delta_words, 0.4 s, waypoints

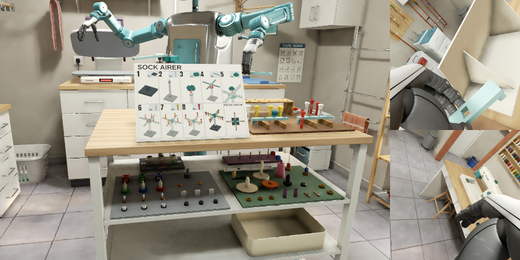R -658 -33 1927, 0 100 0, -59 0 -81, 96, tips 15 -12 123, 21 106 124, 4 106 125. L 229 93 1285, 2 100 0, 38 -1 93, 19, tips 15 -29 124, 24 -63 126, 7 -63 126. Base. Camera 1208, 1 27 96, 100 -2 0

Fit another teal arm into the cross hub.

R right 0 L left 108 up 101 away 80 cw 27 close 15t501485495i499507498m499508497 B500500500
